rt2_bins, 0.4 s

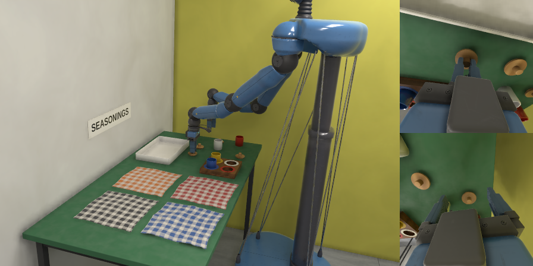R 540 -347 899, 0 0 -100, 0 -100 0, 94. L 571 -68 837, 0 0 -100, 1 -100 0, 16. Base. Camera -34 1864 1614, 27 -91 -31, -95 -29 4

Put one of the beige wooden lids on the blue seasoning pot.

0 128 128 128 128 128 128 0 115 145 163 128 128 128 229 128 128 128
